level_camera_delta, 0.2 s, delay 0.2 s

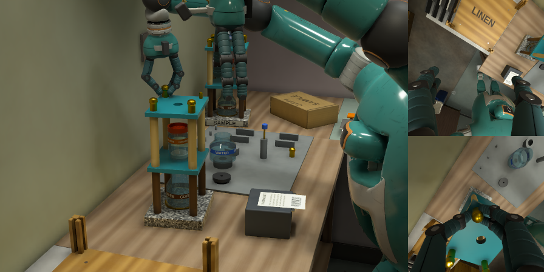R -106 381 1397, 4 100 7, 92 -7 38, 10, tips 0 -15 144, 12 13 146, -12 11 146. L 35 235 919, 0 100 0, -16 0 99, 126, tips 0 75 145, 12 -74 147, -12 -74 147. Base. Camera 703, 0 34 94, 100 1 0

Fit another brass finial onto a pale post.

R501497499500500500516t500494501i500509500m500510501 L500500500 B500500500
